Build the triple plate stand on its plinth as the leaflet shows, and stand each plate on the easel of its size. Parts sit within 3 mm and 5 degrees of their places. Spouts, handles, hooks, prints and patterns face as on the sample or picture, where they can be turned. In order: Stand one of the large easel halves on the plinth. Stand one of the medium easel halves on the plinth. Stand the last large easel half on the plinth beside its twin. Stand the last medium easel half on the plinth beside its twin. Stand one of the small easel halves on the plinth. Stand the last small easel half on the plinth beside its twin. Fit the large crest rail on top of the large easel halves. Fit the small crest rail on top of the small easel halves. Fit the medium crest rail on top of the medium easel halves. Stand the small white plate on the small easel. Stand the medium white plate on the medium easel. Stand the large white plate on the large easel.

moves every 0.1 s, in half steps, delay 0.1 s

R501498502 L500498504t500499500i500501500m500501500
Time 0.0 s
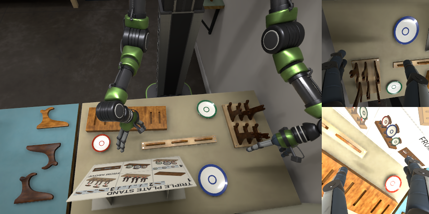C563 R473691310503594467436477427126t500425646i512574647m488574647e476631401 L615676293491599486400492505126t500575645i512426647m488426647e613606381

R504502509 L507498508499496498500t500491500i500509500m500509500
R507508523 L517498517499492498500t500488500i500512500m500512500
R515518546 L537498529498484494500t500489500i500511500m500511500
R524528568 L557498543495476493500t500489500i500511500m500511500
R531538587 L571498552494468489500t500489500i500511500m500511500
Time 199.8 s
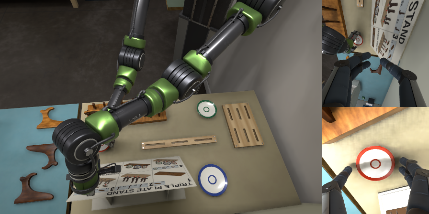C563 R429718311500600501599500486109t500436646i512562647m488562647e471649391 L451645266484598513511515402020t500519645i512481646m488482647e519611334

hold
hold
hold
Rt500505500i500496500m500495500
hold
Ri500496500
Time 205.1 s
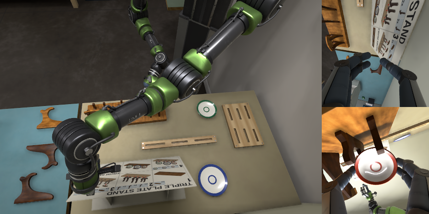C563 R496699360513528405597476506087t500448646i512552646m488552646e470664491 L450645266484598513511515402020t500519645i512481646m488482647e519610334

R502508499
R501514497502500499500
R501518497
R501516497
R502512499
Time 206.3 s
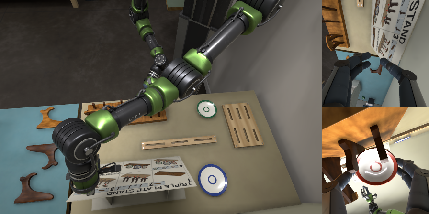C563 R496702359514529405597476507088t500448645i512552646m488553646e472664491 L450645266484598513511515402020t500519645i512481646m488482647e519610334

Rt500498500i500502500m500502500
Rt500497500i500503500m500503500
Rt500497500i500503500
R503500501
Ri500501500
hold
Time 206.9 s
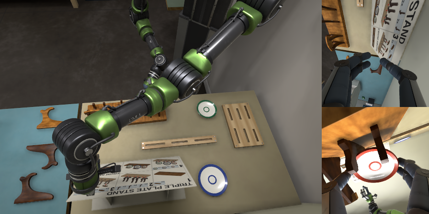C563 R496702359514529405597476507095t500444645i512556646m488556646e472664490 L450645266484598513511515402020t500519645i512481646m488482647e519610334

hold
Rt500498500i500502500m500502500
hold
Rt500498500
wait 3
Rt500498500i500502500m500502500 L503482501
L503464501
Rt500498500 L503434501
R501498504 L503412503
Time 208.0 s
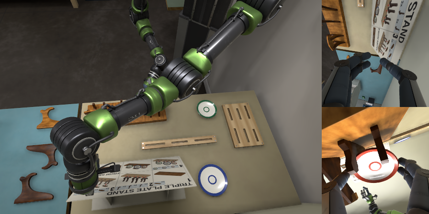C563 R496702359514529405597476507101t500440645i512559646m488559646e472664490 L450643266484598513511515402020t500519645i512481646m488482647e518609334

R501494519 L503396503
R498484535 L503394503
R497464544 L503410503
R501438542501500502500 L503432503
R515404535507496506500 L503460501
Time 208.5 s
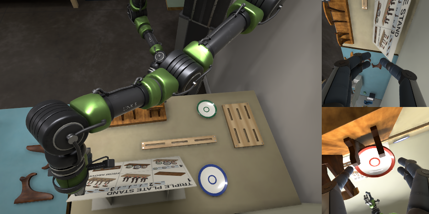C563 R496699364514529405597476507102t500440645i512559646m488559646e469662493 L450624266484598513511514402020t500519645i512481646m488482647e517599332

R536382527513490512500 L504480500
R568392517526480522500
R595424509537472531500
R618470500545466539500 L504498500
R626506495547462540500
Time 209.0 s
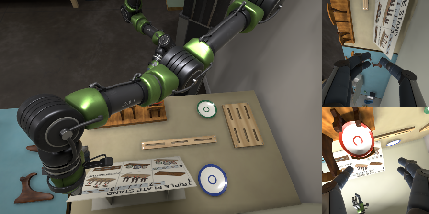C563 R506681368519544412598487514102t500440645i512559646m488559646e461661490 L450620266484598513511514402020t500519645i512481646m488482647e516596331

R628530492548460542500
R625542491547458540500
R622544490545456541500
R620544489545454539500
R617544487543454539500
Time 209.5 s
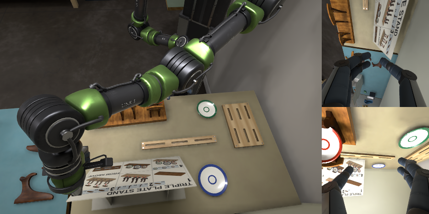C563 R531688367523575438592505540102t500440645i512559646m488559646e473671467 L450620266484598513511515402020t500519645i512481646m488482647e516596331

R615542486542452537500
R613542487541450536500
R609540488543448533500
R607540489543448533500
R605540490540448532500
